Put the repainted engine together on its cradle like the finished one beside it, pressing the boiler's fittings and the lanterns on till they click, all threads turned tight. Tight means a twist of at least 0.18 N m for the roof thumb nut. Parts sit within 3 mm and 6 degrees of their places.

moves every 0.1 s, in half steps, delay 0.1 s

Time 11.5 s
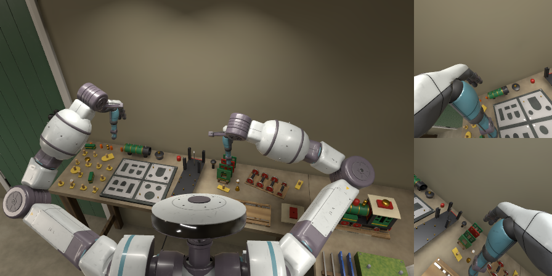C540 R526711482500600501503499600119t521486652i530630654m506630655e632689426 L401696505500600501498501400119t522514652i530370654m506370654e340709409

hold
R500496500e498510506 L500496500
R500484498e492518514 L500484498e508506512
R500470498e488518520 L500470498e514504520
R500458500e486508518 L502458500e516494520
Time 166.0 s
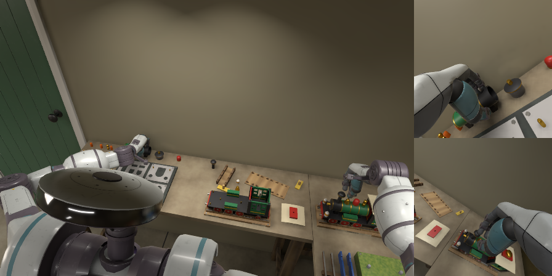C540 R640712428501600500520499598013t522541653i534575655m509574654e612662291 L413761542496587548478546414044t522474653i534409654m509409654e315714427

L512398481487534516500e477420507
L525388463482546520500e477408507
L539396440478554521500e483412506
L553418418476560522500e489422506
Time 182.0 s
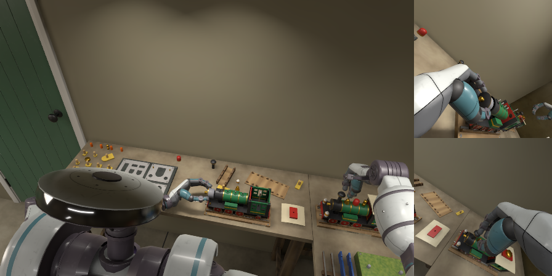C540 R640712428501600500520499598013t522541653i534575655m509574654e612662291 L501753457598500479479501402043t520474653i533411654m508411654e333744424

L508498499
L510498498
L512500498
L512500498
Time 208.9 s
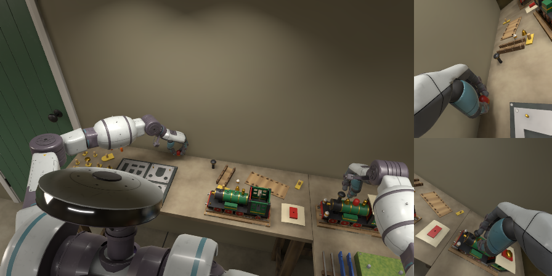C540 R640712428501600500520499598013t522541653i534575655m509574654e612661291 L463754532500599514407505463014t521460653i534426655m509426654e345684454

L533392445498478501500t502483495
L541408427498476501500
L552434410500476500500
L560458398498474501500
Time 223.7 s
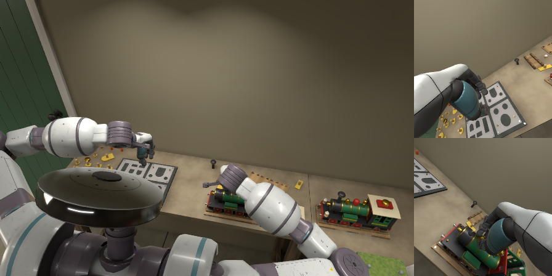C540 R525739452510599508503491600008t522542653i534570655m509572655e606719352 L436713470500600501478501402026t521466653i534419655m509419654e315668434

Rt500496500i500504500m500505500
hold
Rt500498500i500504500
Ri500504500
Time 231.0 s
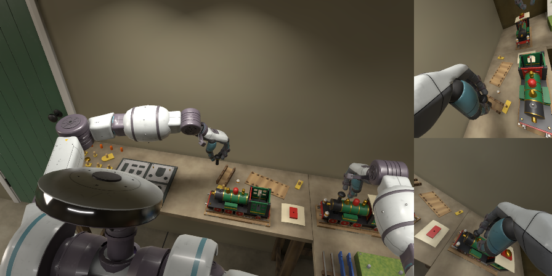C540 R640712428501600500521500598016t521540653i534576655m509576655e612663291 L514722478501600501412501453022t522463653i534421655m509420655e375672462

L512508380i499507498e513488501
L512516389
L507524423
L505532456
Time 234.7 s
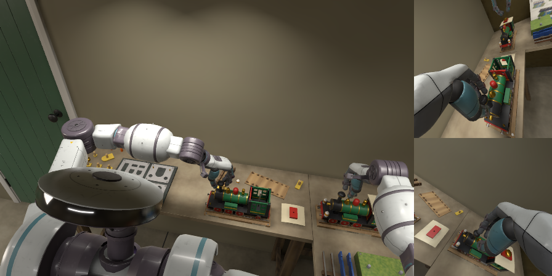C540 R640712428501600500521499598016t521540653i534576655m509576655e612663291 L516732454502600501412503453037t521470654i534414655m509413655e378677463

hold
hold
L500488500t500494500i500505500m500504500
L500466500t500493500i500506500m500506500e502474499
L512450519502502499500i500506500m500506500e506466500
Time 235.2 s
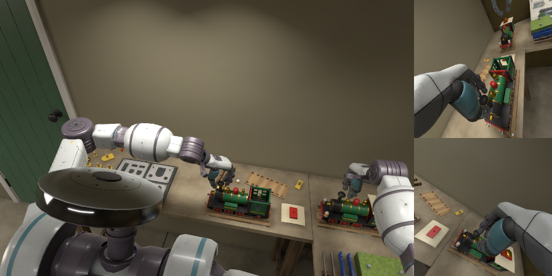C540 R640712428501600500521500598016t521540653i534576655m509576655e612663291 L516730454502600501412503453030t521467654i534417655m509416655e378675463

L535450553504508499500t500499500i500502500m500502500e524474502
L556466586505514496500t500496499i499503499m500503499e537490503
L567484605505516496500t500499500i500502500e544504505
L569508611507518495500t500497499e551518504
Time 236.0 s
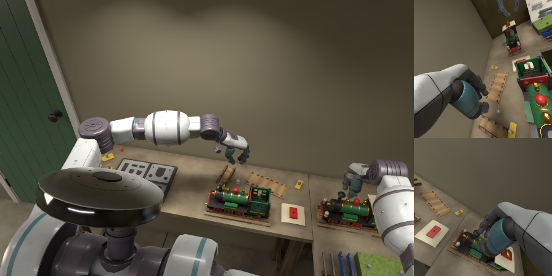C540 R641712428501600500521500598016t521540653i534576655m509576655e612663291 L538734487507599509404509474018t522460653i534423655m509422654e395681464

L516626530511518496500t500502501i500499500m500499501e513576495
L508616514509514496500m500499501e509568495
L504588505506510498500
L502556499504506499500
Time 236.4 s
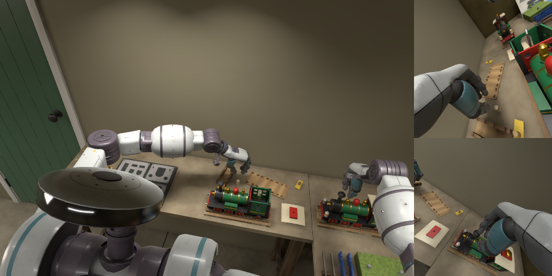C540 R640712428501600500521500598016t521540653i534576655m509576655e612663291 L540756492510599513402512485020t522462653i534422654m509422655e398694463

L501530497
L500512500
hold
L498502501
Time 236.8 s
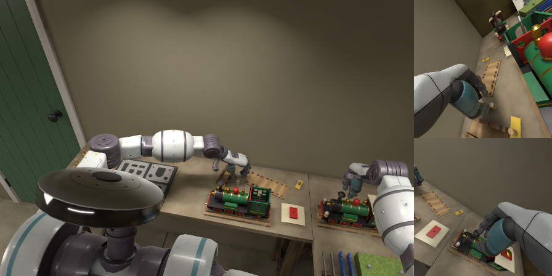C540 R640712428501600500521499598016t521540653i534576655m509576655e612663291 L540760492510598514402512487020t522462653i534422655m509422655e398697463

hold
hold
hold
L500512500
L500526500
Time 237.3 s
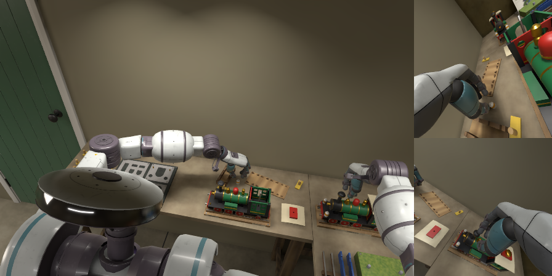C540 R640712428501600500521499598016t521540653i534576655m509576655e612663291 L540761492510598514402512486020t522462653i534422655m509422655e398697463

L500538500
L501540502
L500536500e503514497
L500530500
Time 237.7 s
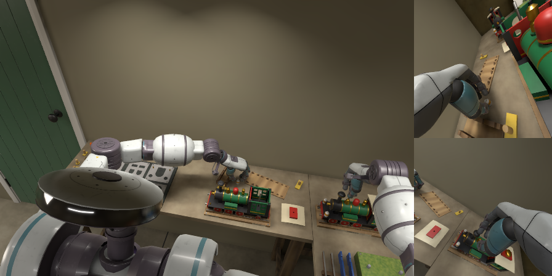C540 R640712428501600500521500598016t521540653i534576655m509576655e612663291 L540769492510599514402512486020t522462653i534422655m509422655e399701462

L500518500
L500514500
L500506500
hold
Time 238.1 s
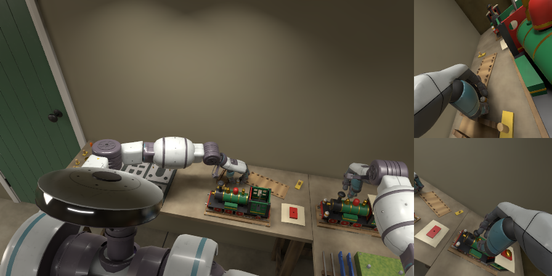C540 R640712428501600500521499598016t521540653i534576655m509576655e612663291 L540771492510598514402512486020t522462653i534422655m509422655e399703462

Lt500497500i500501500m500502500
Lt500494500i500505500m500505500
Lm500505500
Lt500494500i500505500m500506500
Lt500495500i500505500m500506500
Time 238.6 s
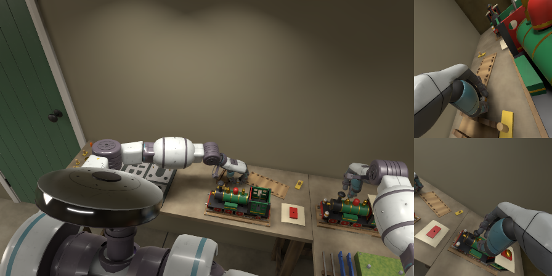C540 R640712428501600500521499598016t521540653i534576655m509576655e612663291 L540771492510598514402512486011t521457654i534426655m509426655e399703462

Lt500499500i500505500m500506500
Lt500497499i500501500m500502499
Lt501493498i499501499m499502498
Lt501489497i499502499m499503498
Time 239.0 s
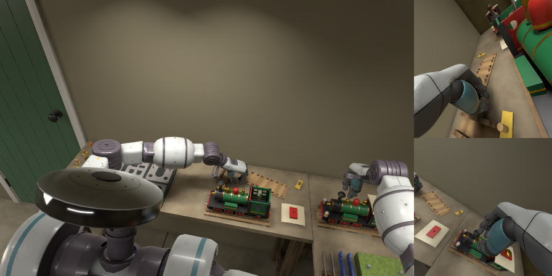C540 R640712428501600500521499598016t521540653i534576655m509576655e612663291 L540771492510598514402512486008t521457654i534429655m509429655e399703462

Lt501488496i499504498m499505497
Lm500505498
Lt501492497
Lt501493498i499504499m500504499
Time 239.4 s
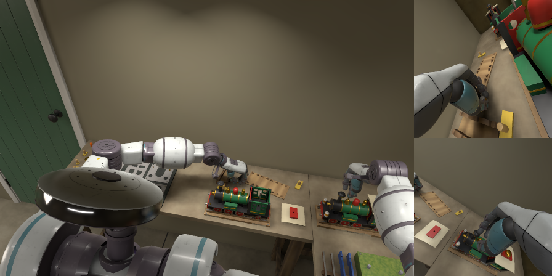C540 R640712428501600500521499598016t521540653i534576655m509576655e612663291 L540772492510598514402512486005t521454653i534428654m509429654e399703462

hold
hold
L500478500500502500500
L500452500500506500500
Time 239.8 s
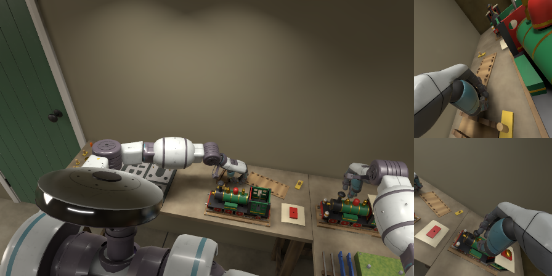C540 R640712428501600500521499598016t521540653i534576655m509576655e612663291 L540771492510598514402512487006t521455653i534428655m509430655e399702462

L500418500500512500500e493454509
L498398494498518501500e493444509
L496378491499524503500e497442508
L492370484499528503500t500491498i499505499e496446506
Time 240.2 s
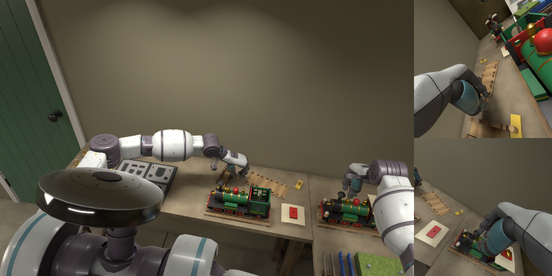C540 R640712428501600500521499598016t521540653i534576655m509576655e612663291 L540754491511598513401512496006t521455653i534428655m509430655e397692463

L488372475499532503500t500490497i499505498m500504498e495452504
L484374463497534503500e494456502
L477382449497536503500t501490497e490460502
L468396433496538501500e484466502
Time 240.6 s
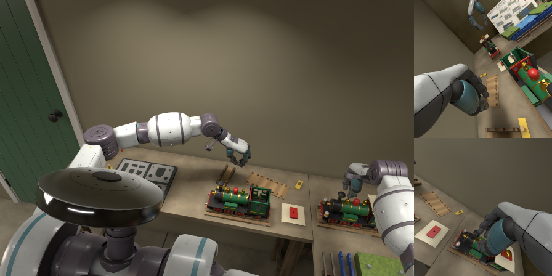C540 R640712428501600500521499598016t521540653i534576655m509576655e612663291 L537728485512599510402510518005t521455653i534429654m509430655e396683464

L459422413496540501500e475480501
L452444396498540501500e468492499
L446472386498540501500e463506499
L439490384496540501500e461516498
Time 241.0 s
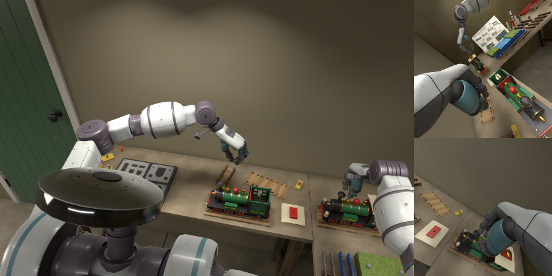C540 R641712428501600500521499598016t521540653i534576655m509576655e612663291 L529713467514599507411510544005t521455653i534429654m509430655e389680464

L432502387496540501500e456522497
L426506400498540501500e456526495
L422528446498538501500e455540494
L424554497496536501500e456554491
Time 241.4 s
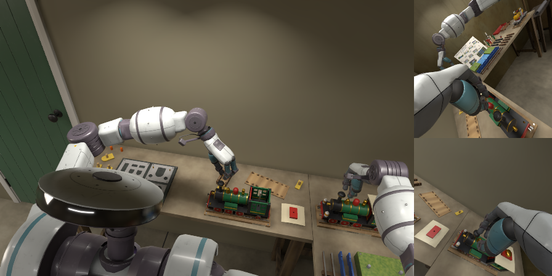C540 R640712428501600500521499598016t521540653i534576655m509576655e612663291 L515714445516599503426510566005t521455653i534429654m509430655e379685463

L444592521496534500500e475570490
L471618519497534499500e498576490
L489632511498530501500e514576491
L496622506500524500500e518566491
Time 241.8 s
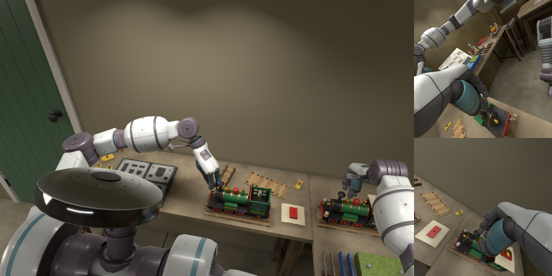C540 R640712428502600500521499598016t521540653i534576655m509576655e612663291 L505733448517598498444512582005t521455653i534429654m509430655e376700461

L499598503500516500500e514550492
L498566501500510500500
L498538501501506502500
L500520500t501493498i499504499
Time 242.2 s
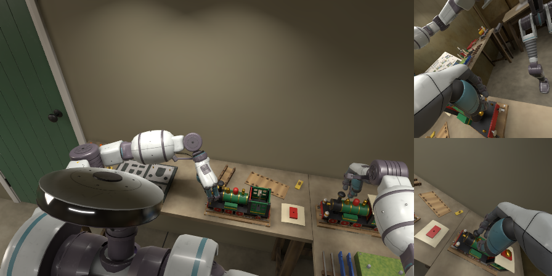C540 R640712428501600500521499598016t521540653i534576655m509576655e612663291 L505751449517598495453512587005t521455653i534429654m509430655e378708460

hold
Lm500503498
Lt500493498m500503499
hold
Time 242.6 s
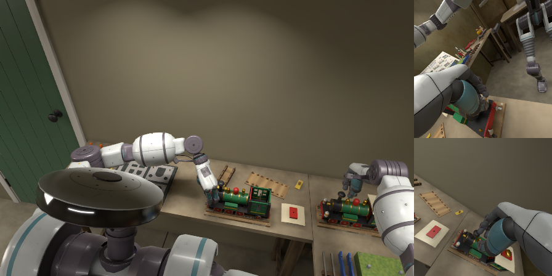C540 R641712428501600500521499598016t521540653i534576655m509576655e612663291 L505752449516599496454511588006t521455653i534428655m509429654e379709460

hold
L500502500
L502506499500500504500
L504510499500500506500
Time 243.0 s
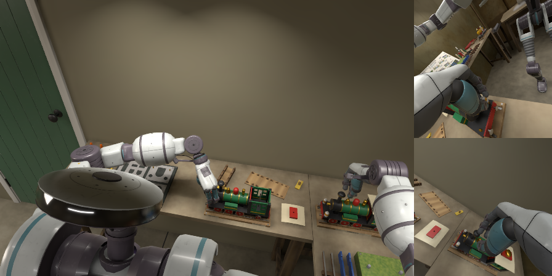C540 R640712428501600500521499598016t521540653i534576655m509576655e612663291 L505752449516599496453511588006t521455653i534428655m509429655e379709460

L504510499500500504500
L500510500
L498510501
L498510501
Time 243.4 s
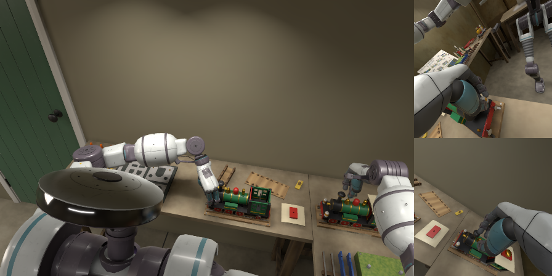C540 R641712428501600500521500598016t521540653i534576655m509576655e612663291 L505754449513599495453510588006t521455653i534428655m509429655e380709460

L500510500
L502508499
hold
hold
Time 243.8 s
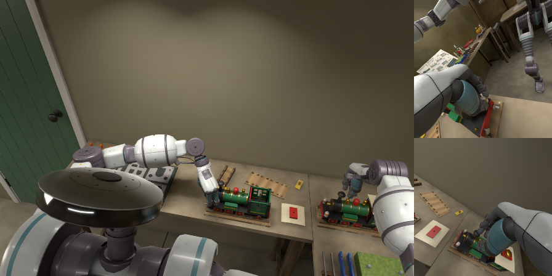C540 R640712428501600500521499598016t521540653i534576655m509576655e612663291 L505756449513599495453510588006t521455653i534428655m509429655e380710459

hold
hold
hold
Lt501495499i500503499
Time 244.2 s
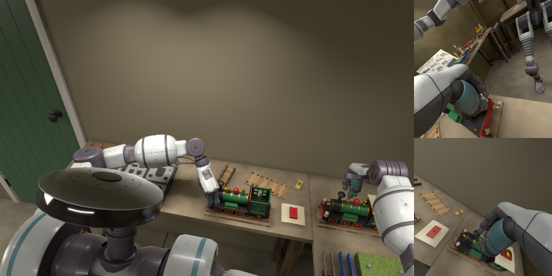C540 R640712428501600500521499598016t521540653i534576655m509576655e612663291 L505756448513599495453510588006t521455653i534428655m509429655e380710459

Lt500498500i500501500m500501500
Lt500500499i500499500m500499500
Lt500500499
Lt500501500i500499500m500499500
